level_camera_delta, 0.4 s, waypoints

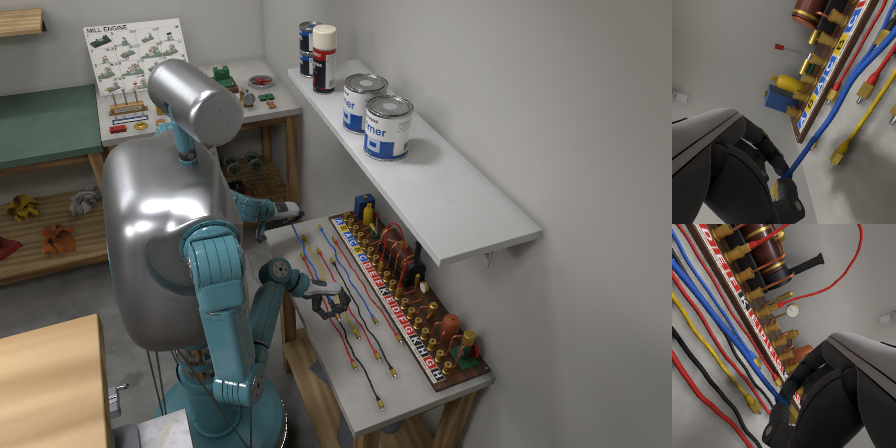R 37 1066 869, 36 88 -31, 91 -26 32, 0, tips 18 35 106, 19 56 108, 7 44 65. L -116 1064 1256, 6 87 49, -90 26 -36, 0, tips 18 -36 106, 19 -57 108, 6 -43 66. Base. Camera 1131, 2 65 76, 100 -3 0

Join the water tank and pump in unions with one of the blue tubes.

R502498501501500499500t500503499i501497499m500500500 L501499500501500499501t500498499i500502498m500499499 B500500500
